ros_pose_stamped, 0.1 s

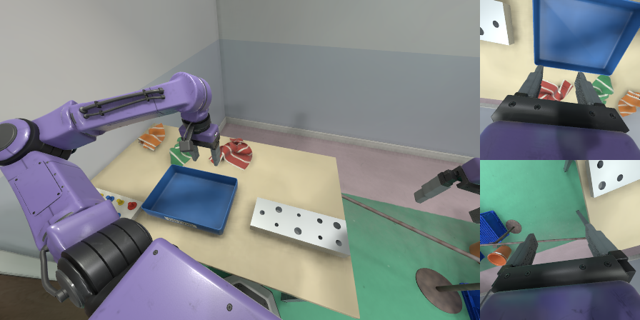R 498 -312 1040, 0 0 -100, 0 100 0, 94. L 373 294 1013, 0 -1 -100, -20 98 -1, 63. Base. Head 28 48. Camera 120 37 1388, 59 31 -74, 47 -88 0
right_pose: {position: {x: 0.4977, y: -0.3116, z: 1.0404}, orientation: {x: 0.000, y: 1.000, z: 0.001, w: 0.000}}
right_gripper: {position: 0.0940}
left_pose: {position: {x: 0.3734, y: 0.2944, z: 1.0125}, orientation: {x: -0.098, y: 0.995, z: -0.007, w: 0.001}}
left_gripper: {position: 0.0629}
base: {forward: 0.0000, left: 0.0000, turn_left: 0.000}
head: {pan: 0.489, tilt: 0.839}

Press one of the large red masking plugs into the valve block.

right_pose: {position: {x: 0.4977, y: -0.3118, z: 1.0404}, orientation: {x: 0.000, y: 1.000, z: 0.000, w: 0.000}}
left_pose: {position: {x: 0.3563, y: 0.3481, z: 1.0043}, orientation: {x: -0.106, y: 0.994, z: -0.002, w: -0.001}}
left_gripper: {position: 0.0609}
